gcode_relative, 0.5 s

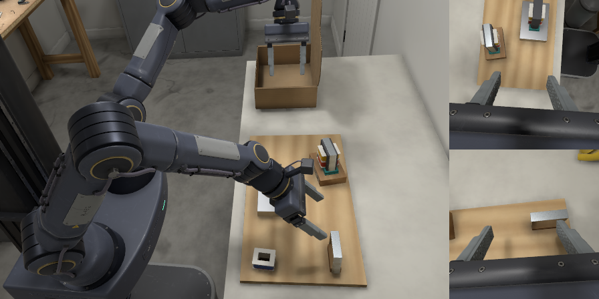R 588 -32 119, 66 3 -75, 3 -100 -1, 95. L 507 327 266, 3 -47 -88, -100 -5 0, 68. Camera 534 -593 850, -18 71 -68, 98 14 -11

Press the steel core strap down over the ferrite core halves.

T1 G91 G1 X28.7 Y-37.1 Z-8.4
